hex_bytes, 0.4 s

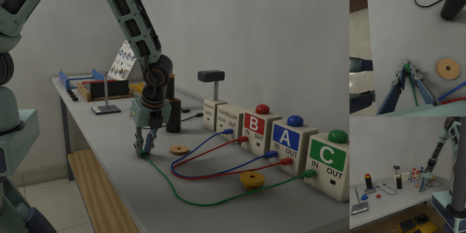R -95 370 873, -19 91 36, 88 0 47, 16. Base. Camera 1244, 0 29 96, 100 0 0

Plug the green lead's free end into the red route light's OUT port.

84E80075B7DD80E84DFF0800800800
